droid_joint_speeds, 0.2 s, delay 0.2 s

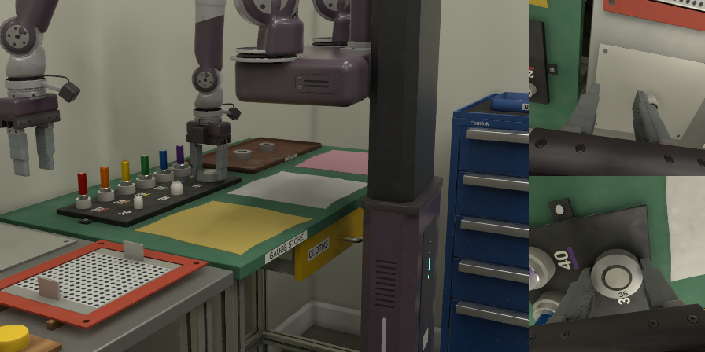R joints -19 32 63 82 -2 4 -63, 339 -91 873, 0 0 -100, -99 11 0, 59. L joints 33 41 20 92 0 27 -39, 409 411 989, -1 -1 -100, 11 99 -1, 44. Torso joints 852. Base. Camera -465 1356 1262, 40 -88 -23, -91 -41 -1

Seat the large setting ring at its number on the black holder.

[-0.01, 0.08, 0.00, -0.07, -0.01, -0.01, 0.02, 0.48, 0.00, 0.01, 0.00, -0.01, 0.00, 0.01, 0.00, 0.53, -0.001, 0.000, 0.000, 0.00]
